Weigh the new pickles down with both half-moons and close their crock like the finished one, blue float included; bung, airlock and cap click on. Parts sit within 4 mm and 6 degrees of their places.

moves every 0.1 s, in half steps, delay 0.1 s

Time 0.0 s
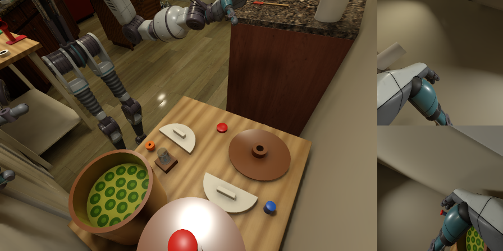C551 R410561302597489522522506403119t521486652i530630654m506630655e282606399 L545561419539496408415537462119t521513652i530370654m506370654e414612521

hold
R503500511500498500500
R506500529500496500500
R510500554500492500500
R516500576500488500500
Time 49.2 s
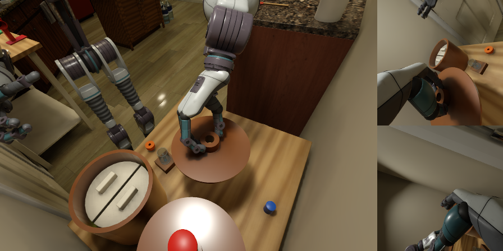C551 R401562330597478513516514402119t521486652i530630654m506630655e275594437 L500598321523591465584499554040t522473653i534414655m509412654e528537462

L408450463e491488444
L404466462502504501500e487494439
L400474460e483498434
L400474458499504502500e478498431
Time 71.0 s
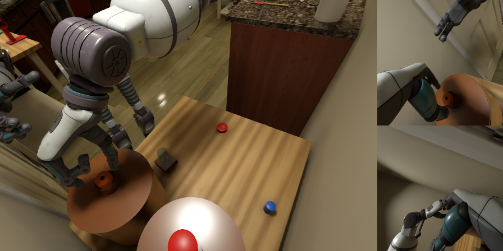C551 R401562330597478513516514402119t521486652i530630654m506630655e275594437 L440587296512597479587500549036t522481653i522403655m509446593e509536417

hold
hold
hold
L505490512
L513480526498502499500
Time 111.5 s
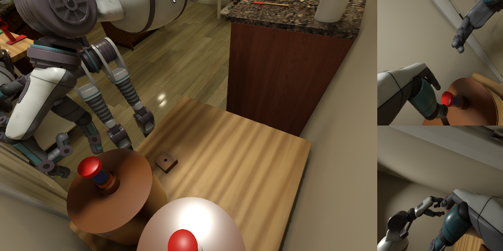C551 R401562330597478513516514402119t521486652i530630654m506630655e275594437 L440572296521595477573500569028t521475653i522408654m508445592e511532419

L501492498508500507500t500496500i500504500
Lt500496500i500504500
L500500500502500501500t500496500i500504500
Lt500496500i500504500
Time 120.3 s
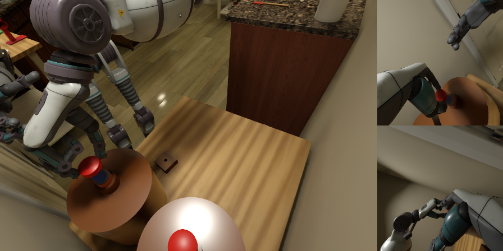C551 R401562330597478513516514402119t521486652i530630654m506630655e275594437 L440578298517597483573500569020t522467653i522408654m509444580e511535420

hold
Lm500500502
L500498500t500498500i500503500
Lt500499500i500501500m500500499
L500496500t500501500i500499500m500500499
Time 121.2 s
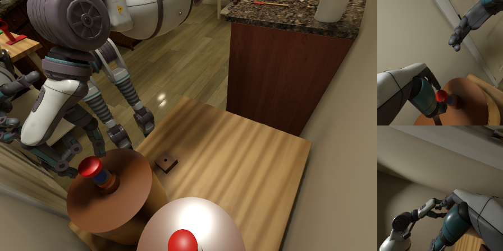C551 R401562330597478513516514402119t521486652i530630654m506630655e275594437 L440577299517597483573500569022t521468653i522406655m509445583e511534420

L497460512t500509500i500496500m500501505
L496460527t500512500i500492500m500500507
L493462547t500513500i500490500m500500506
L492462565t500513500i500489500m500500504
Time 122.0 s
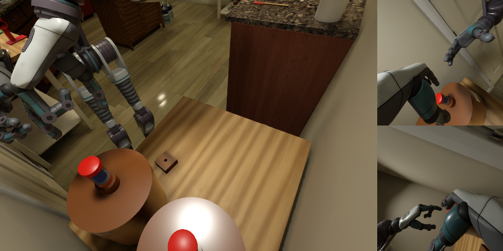C551 R401562330597478513516514402119t521486652i530630654m506630655e275594437 L438562317517597482573500569053t521491653i521389655m509446592e519529429

L496492519i500502500
L500498504i500502500
hold
L500500500
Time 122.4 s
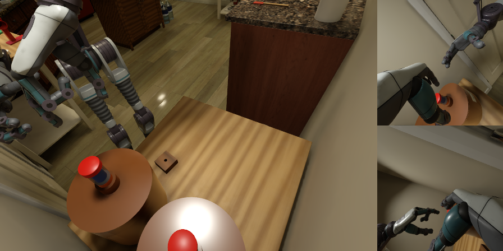C551 R401562330597478513516514402119t521486652i530630654m506630655e275594437 L437560321517597482573500569053t521492653i521391655m509446593e521527432

hold
hold
hold
L500500500
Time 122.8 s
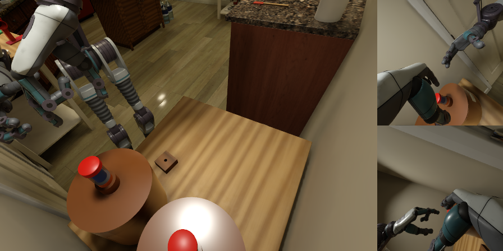C551 R401562330597478513516514402119t521486652i530630654m506630655e275594437 L437560321517597483573500569053t521492653i521391655m509446593e521527432

hold
hold
hold
hold
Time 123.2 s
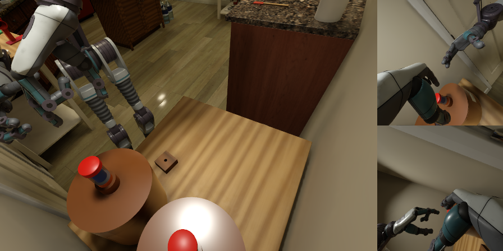C551 R401562330597478513516514402119t521486652i530630654m506630655e275594437 L437560321517597483573500569053t521492653i521391655m509446593e521527432

done
